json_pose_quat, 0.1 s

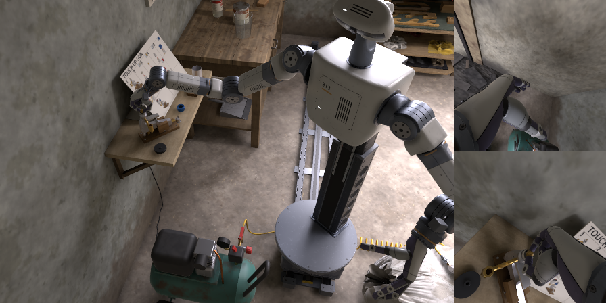R 515 -714 154, 0 0 -100, 58 -82 0, 3, tips 19 34 106, 18 60 108, 7 45 63, -10 43 56, -22 42 51. L 492 411 352, 61 -64 -47, -45 -76 46, 96, tips 15 12 123, 21 -106 124, 4 -106 125, -13 -107 122, -28 -104 102. Base. Camera 984 483 1215, -42 -53 -74, -76 65 -3
{"right": {"position": [0.515, -0.714, 0.154], "rotation": [0.002, 0.953, 0.302, -0.001], "gripper": 0.003, "thumb": [0.019, 0.034, 0.106], "index": [0.018, 0.060, 0.108], "middle": [0.007, 0.045, 0.063], "ring": [-0.010, 0.043, 0.056], "little": [-0.022, 0.042, 0.051]}, "left": {"position": [0.492, 0.411, 0.352], "rotation": [0.325, 0.849, -0.113, 0.401], "gripper": 0.096, "thumb": [0.015, 0.012, 0.123], "index": [0.021, -0.106, 0.124], "middle": [0.004, -0.106, 0.125], "ring": [-0.013, -0.107, 0.122], "little": [-0.028, -0.104, 0.102]}, "base": [0.000, 0.000, 0.000]}

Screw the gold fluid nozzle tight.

{"right": {"position": [0.515, -0.715, 0.153], "rotation": [0.002, 0.968, 0.251, -0.001], "gripper": 0.000, "thumb": [0.020, 0.053, 0.095], "index": [0.023, 0.041, 0.096], "ring": [-0.011, 0.042, 0.056], "little": [-0.022, 0.042, 0.050]}, "left": {"position": [0.493, 0.411, 0.352]}}
